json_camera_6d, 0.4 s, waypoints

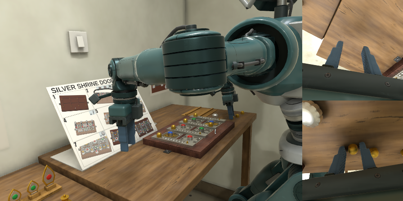R 425 82 1173, 20 97 13, 45 -21 87, 29. L -65 121 629, 5 98 21, 29 -21 93, 40. Base. Camera 359, -5 -98 -21
{"right": {"position": [0.425, 0.082, 1.173], "rotation": [-0.872, 0.117, 0.476, 0.447, -0.210, 0.870], "gripper": 0.029}, "left": {"position": [-0.065, 0.121, 0.629], "rotation": [-0.955, -0.015, 0.297, 0.293, -0.213, 0.932], "gripper": 0.040}, "base": [0.000, 0.000, 0.000]}

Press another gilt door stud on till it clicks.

{"right": {"position": [0.425, 0.082, 1.173], "rotation": [-0.872, 0.117, 0.476, 0.446, -0.210, 0.870], "gripper": 0.000}, "left": {"position": [-0.065, 0.121, 0.629], "rotation": [-0.955, -0.015, 0.297, 0.293, -0.213, 0.932], "gripper": 0.040}, "base": [0.000, 0.000, 0.000]}
